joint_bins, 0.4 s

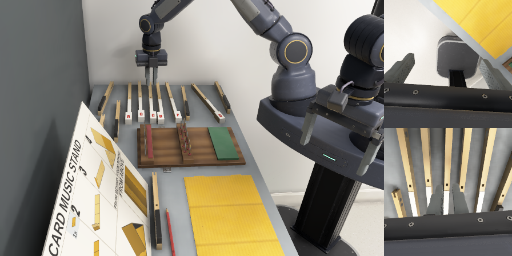R joints 41 35 -32 85 13 46 45, 273 -630 859, 0 0 -100, -88 47 0, 15. L joints -26 20 -9 99 -17 68 24, 428 145 1057, 0 0 -100, 0 -100 0, 110. Torso joints 530. Base. Camera 1021 337 1444, -60 -59 -54, -73 68 7

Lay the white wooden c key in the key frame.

137 140 127 119 138 125 139 53 128 128 128 128 128 128 128 255 128 128 128 128
